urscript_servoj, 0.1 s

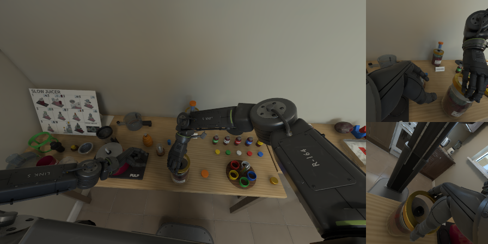R joints 85 1 -122 71 -41 67 67, 390 55 173, -3 1 -100, -95 31 3, 81, tips 12 -14 102, 18 91 103, 3 89 106, -11 85 102, -24 83 88. L joints 24 85 -75 130 -35 -18 157, 368 208 212, 12 -73 -67, -99 -16 0, 20, tips 12 -16 105, 12 -62 106, 6 -36 62, -8 -34 56, -18 -33 50. Torso joints 881. Camera 132 12 749, 65 8 -75, 12 -99 0
servoj([1.4822, 0.0136, -2.1284, 1.2310, -0.7117, 1.1697, 1.1706]) # right
rq_move(0) # right
set_thumb([0.012, -0.014, 0.102]) # right
set_index([0.018, 0.091, 0.103]) # right
set_middle([0.003, 0.089, 0.106]) # right
set_ring([-0.011, 0.085, 0.102]) # right
set_little([-0.024, 0.083, 0.088]) # right
servoj([0.4247, 1.4816, -1.3028, 2.2717, -0.6108, -0.3140, 2.7364]) # left
rq_move(192) # left
set_thumb([0.012, -0.016, 0.105]) # left
set_index([0.012, -0.062, 0.106]) # left
set_middle([0.006, -0.036, 0.062]) # left
set_ring([-0.008, -0.034, 0.056]) # left
set_little([-0.018, -0.033, 0.050]) # left
set_torso([0.881])

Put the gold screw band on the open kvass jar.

servoj([1.4560, -0.0060, -2.1257, 1.1885, -0.7298, 1.2023, 1.1341]) # right
rq_move(13) # right
set_thumb([0.011, 0.014, 0.106]) # right
set_index([0.017, 0.071, 0.108]) # right
set_middle([0.003, 0.076, 0.106]) # right
set_ring([-0.010, 0.080, 0.103]) # right
set_little([-0.024, 0.083, 0.089]) # right
servoj([0.4246, 1.4808, -1.3025, 2.2709, -0.6123, -0.3134, 2.7372]) # left
rq_move(190) # left
set_little([-0.018, -0.033, 0.049]) # left
